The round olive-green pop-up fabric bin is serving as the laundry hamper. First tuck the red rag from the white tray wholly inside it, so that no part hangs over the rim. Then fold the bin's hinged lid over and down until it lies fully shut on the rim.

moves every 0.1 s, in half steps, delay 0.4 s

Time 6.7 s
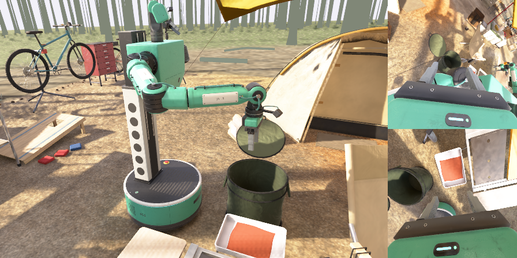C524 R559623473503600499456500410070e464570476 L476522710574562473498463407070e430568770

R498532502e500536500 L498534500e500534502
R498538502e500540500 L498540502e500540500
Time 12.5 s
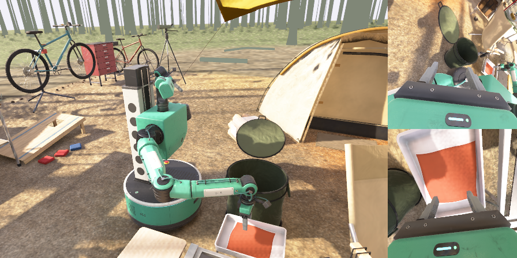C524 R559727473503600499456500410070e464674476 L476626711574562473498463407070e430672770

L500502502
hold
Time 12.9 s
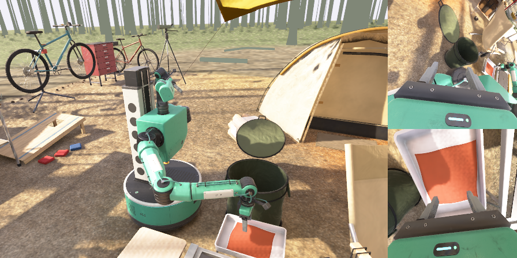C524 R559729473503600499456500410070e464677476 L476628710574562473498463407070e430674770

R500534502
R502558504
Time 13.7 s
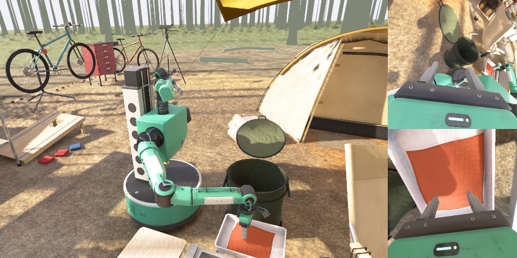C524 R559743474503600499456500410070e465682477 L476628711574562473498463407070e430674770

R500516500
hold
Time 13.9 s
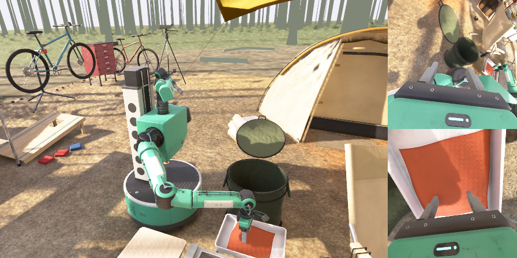C524 R559749475504600498456500410070e465685478 L476628711574562473498463407070e430674770

hold
hold
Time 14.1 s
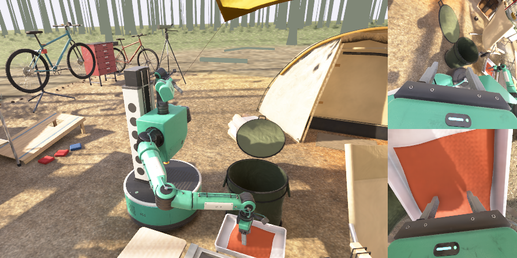C524 R559751475504600498456500410070e465687478 L476628711574562473498463407070e430674770

hold
hold
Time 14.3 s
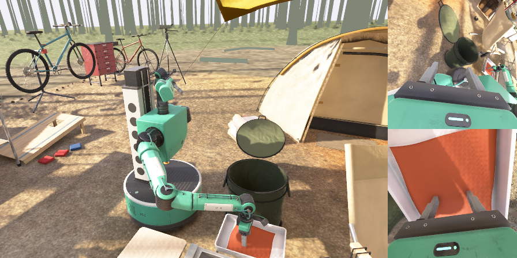C524 R559754474504600498456500410070e465688479 L476628711574562473498463407070e430674770

R500498500
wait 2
R500502500
R500506500
R500506500
Re504496500
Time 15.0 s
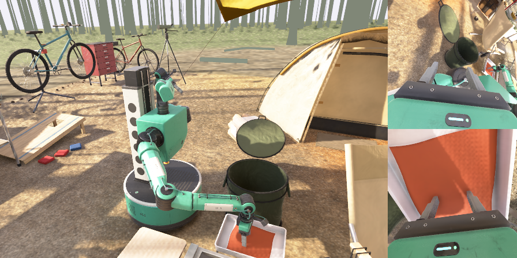C524 R560754474504600498456500410070e465688479 L476628711574562473498463407070e430674770

hold
hold
hold
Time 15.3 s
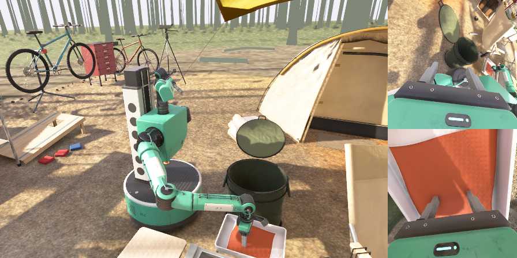C524 R560754474504600498456500410070e465688479 L476628711574562473498463407070e430674770

R500506500500500500490
R500506500500500500490
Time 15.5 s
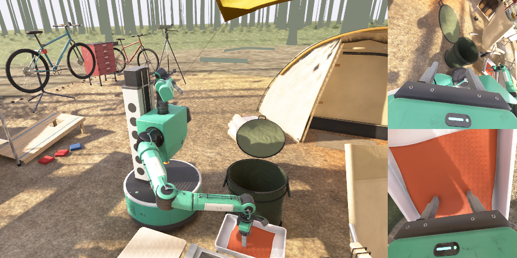C524 R560754474504600498456500410070e465688479 L476628711574562473498463407070e430674770

R498506502500500500490
hold
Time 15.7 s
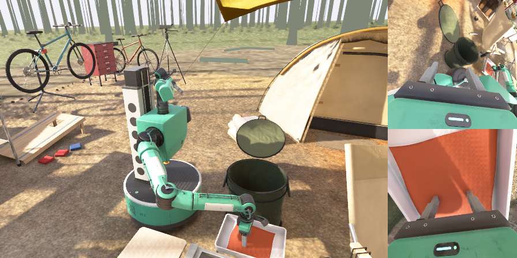C524 R560754474504600498456500410070e465687479 L476628711574562473498463407070e430674770

R498506500
hold
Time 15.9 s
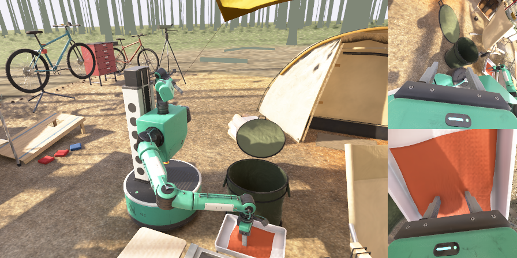C524 R560754474504600498456500410060e466687479 L476628711574562473498463407070e430674770

R498506500500500500490
R498506500500500500490
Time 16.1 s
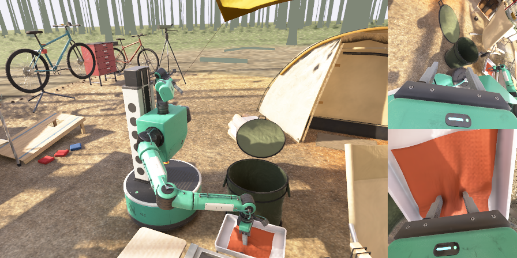C524 R560754475504600498456500410051e466687479 L476628711574562473498463407070e430674770

R498506500500500500490
R498506500500500500490
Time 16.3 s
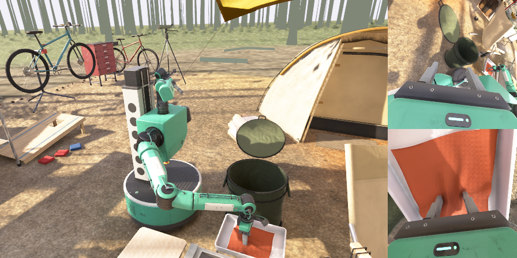C524 R560754474504600498456500410051e466687479 L476628711574562473498463407070e430674770

hold
hold
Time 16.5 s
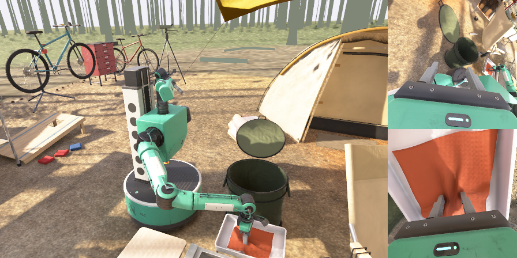C524 R560754474504600498456500410041e466687479 L476628711574562473498463407070e430674770

R498506500500500500490
R498506500500500500490
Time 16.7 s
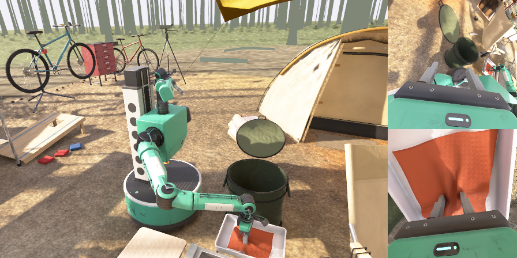C524 R560754474504600498456500410032e466687479 L476628711574562473498463407070e430674770

R498506500500500500494
hold
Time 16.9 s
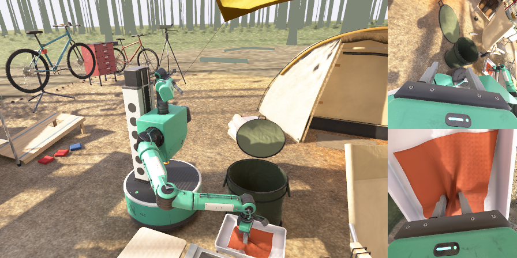C524 R560754474504600498456500410032e466687479 L476628711574562473498463407070e430674770

hold
hold
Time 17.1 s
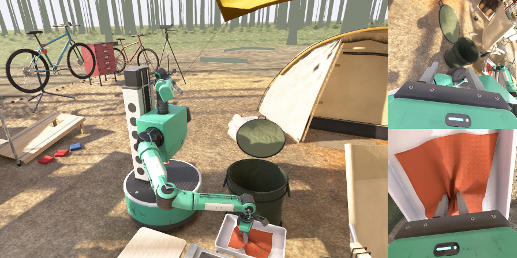C524 R560754474504600498456500410022e466687479 L476628711574562473498463407070e430674770

R498506500500500500492
R498504500500500500492
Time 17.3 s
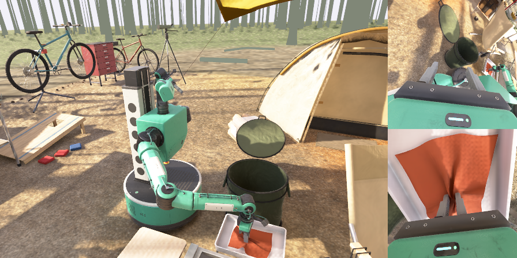C524 R560754474504600498456500410016e466687479 L476628711574562473498463407070e430674770

R498504500500500500495
R498502500
R498496500
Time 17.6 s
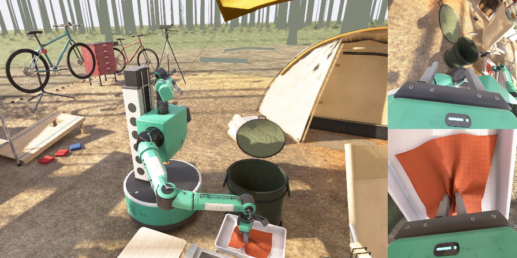C524 R560754474504600498456500410016e466687479 L476628711574562473498463407070e430674770

R498488500
R500468502
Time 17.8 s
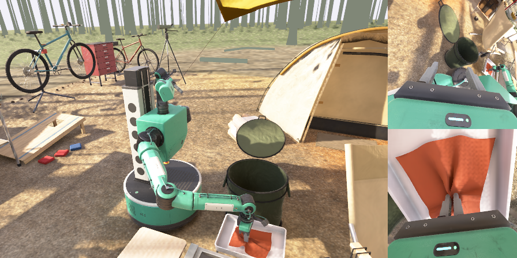C524 R560754474504600498456500410007e466687479 L476628711574562473498463407070e430674770

R500442506
R502416510
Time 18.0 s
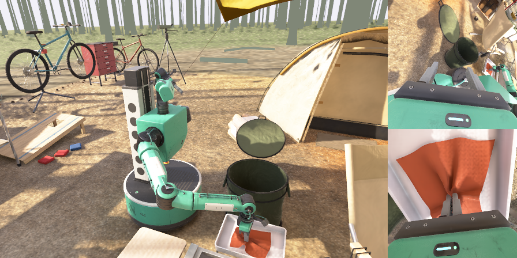C524 R560754474504600498456500410003e466687479 L476628711574562473498463407070e430674770

R502398512
R504390512e504456494
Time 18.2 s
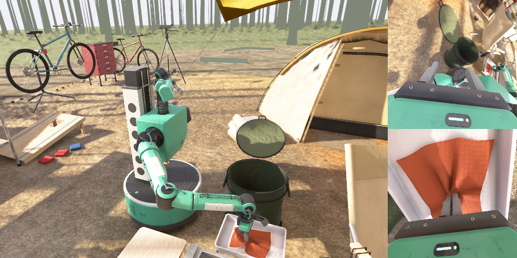C524 R560753474504600498456500410003e465687479 L476628711574562473498463407070e430674770

R502388512e504450494
R502390514
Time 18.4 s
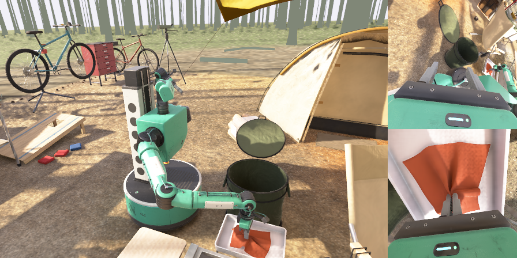C524 R560748475504600498456500410003e465685478 L476628711574562473498463407070e430674770

R502398512
R504418510
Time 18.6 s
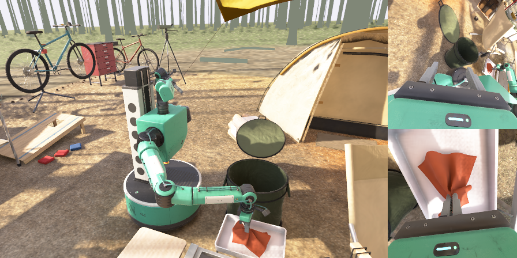C524 R560738476504600498456500410003e465681477 L476628711574562473498463407070e430674770

R502444506
R500470504
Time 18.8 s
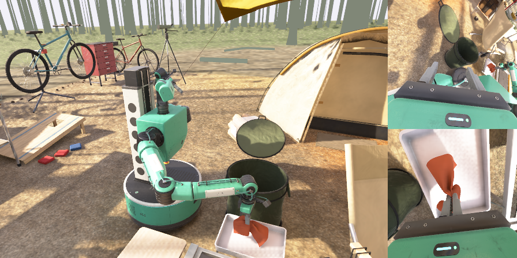C524 R561726477504600498456500410003e465676477 L476628711574562473498463407070e430674770

hold
hold
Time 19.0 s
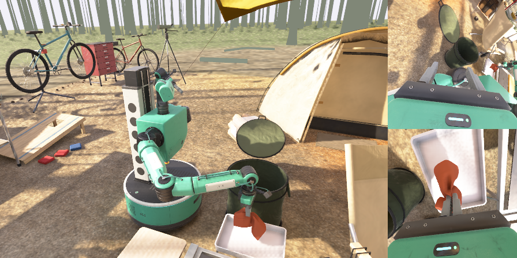C524 R561715478504600498456500410003e466672477 L476628711574562473498463407070e430674770

hold
hold
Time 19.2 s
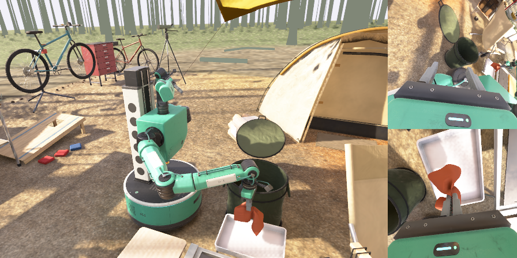C524 R561710479504600498456500410003e468670477 L476628711574562473498463407070e430674770

hold
hold
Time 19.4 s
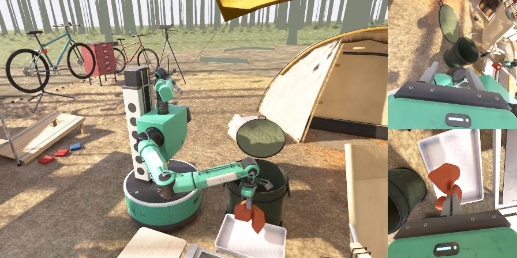C524 R561707479504600498456500410003e468669477 L476628711574562473498463407070e430674770

hold
hold
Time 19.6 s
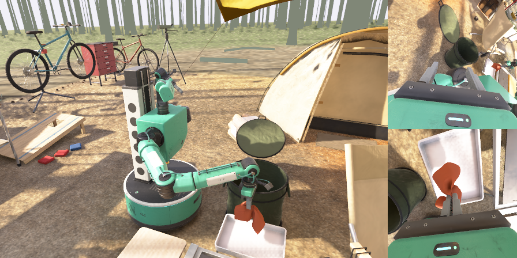C524 R561708479504600498456500410003e468669477 L476628711574562473498463407070e430674770

hold
hold
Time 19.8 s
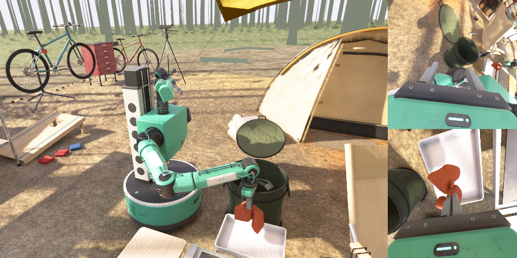C524 R561708479504600498456500410003e468669477 L476628711574562473498463407070e430674770

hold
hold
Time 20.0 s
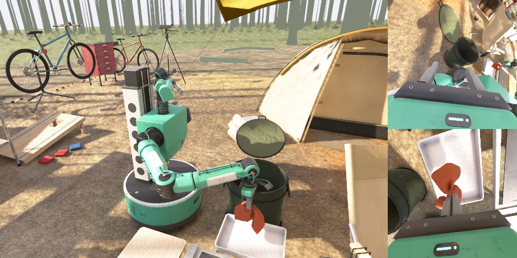C524 R561708479504600498456500410003e468669477 L476628711574562473498463407070e430674770

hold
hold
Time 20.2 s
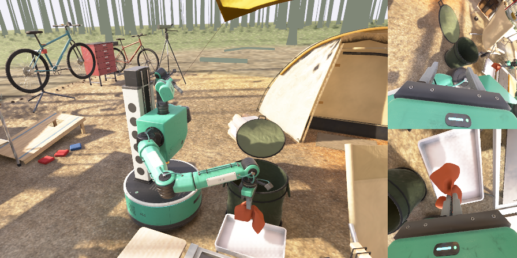C524 R561708479504600498456500410003e468669477 L476628711574562473498463407070e430674770

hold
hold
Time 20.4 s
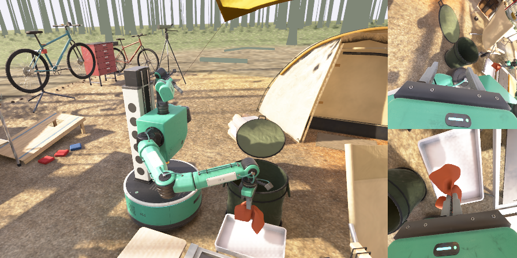C524 R561708479504600498456500410003e468669477 L476628711574562473498463407070e430674770

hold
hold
